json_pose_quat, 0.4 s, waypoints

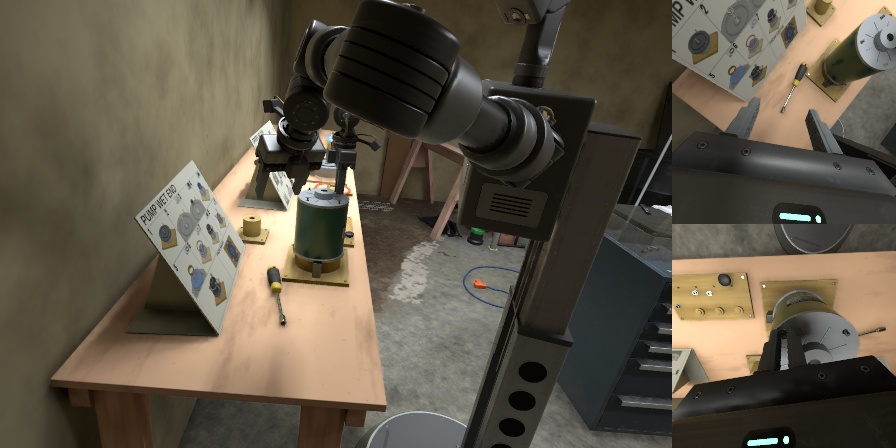R 450 -88 217, 0 0 -100, -47 88 0, 10. L 476 284 318, 35 -35 -87, -71 -71 0, 65. Base. Camera 179 981 575, 23 -89 -39, -95 -29 10
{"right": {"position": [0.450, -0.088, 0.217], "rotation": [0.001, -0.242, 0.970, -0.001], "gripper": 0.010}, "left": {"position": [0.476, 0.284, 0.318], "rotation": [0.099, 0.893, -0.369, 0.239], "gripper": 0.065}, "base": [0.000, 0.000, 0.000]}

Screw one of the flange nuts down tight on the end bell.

{"right": {"position": [0.450, -0.088, 0.216], "rotation": [0.001, -0.235, 0.972, -0.001], "gripper": 0.025}}
